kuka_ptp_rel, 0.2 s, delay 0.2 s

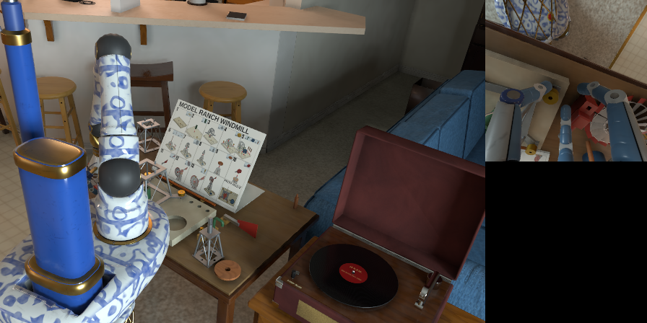R joints -35 33 12 128 -17 21 -6, 303 255 60, -1 0 -100, 39 92 -1, 44, tips 0 -34 148, 25 14 146, -24 13 147. Torso joints 539. Base. Camera -779 -643 1009, 81 30 -51, 39 -92 8

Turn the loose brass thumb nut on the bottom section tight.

PTP_REL {A1 2.62, A2 -0.64, A3 0.00, A4 1.67, A5 -0.60, A6 -0.98, A7 -1.88}
GRIP(39.3)
SET_thumb({thumb_x 0.0, thumb_y -1.9, thumb_z 0.9})
